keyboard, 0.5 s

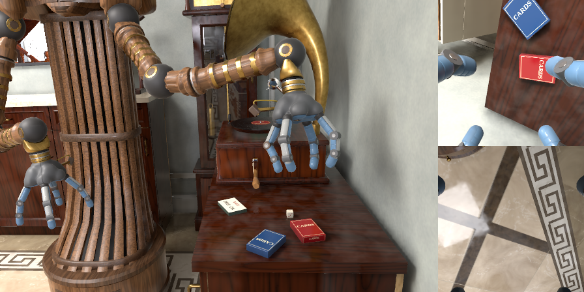R -573 499 1048, 11 99 -5, 34 -8 -94, 195, tips 0 -110 179, 109 0 179, 0 109 179, -109 0 179. L 198 281 809, 6 93 -35, -80 26 54, 116, tips 0 68 179, 68 0 179, 0 -68 179, -67 0 179. Camera 1197, -1 27 96, 100 4 0

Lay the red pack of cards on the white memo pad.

R> f44 L> f44
